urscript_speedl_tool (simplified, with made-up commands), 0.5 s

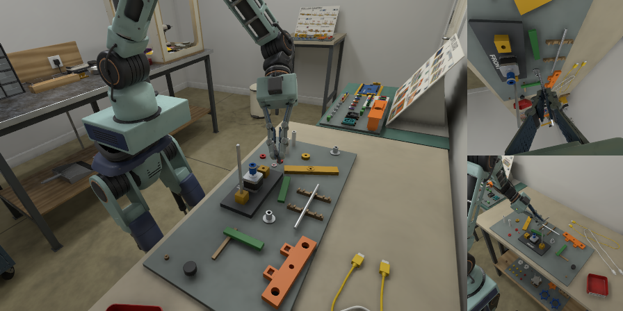R 79 322 518, -9 67 -73, 97 -11 -23, 6. Base. Camera 475, -4 53 84, 100 7 0

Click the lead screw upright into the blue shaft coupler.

speedl(in_tool([-0.009, -0.106, -0.066, -0.22, -0.99, -0.29]), a=5)
rq_move(255)
set_base([0.000, 0.000, 0.000])
